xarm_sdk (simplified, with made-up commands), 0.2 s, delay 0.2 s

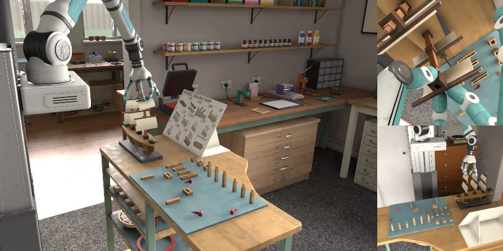R 492 324 311, 13 -13 -98, 12 -98 14, 18, tips 0 -19 147, 89 -29 145, 9 13 146, -10 13 147, -89 -29 145. Base. Camera -27 -1207 703, 42 85 -31, 90 -44 2
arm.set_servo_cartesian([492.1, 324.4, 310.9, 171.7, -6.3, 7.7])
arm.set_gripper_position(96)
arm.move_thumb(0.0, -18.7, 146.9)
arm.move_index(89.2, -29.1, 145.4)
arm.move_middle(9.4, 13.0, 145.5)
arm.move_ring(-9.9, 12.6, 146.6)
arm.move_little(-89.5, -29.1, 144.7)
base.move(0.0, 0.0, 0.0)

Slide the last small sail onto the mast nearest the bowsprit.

arm.set_servo_cartesian([492.5, 324.5, 309.2, 172.4, -6.0, 7.7])
arm.set_gripper_position(17)
arm.move_thumb(0.0, -0.7, 136.9)
arm.move_index(89.1, -29.1, 145.5)
arm.move_middle(13.4, 0.0, 141.5)
arm.move_ring(-12.3, -1.3, 141.2)
arm.move_little(-89.2, -28.9, 144.9)
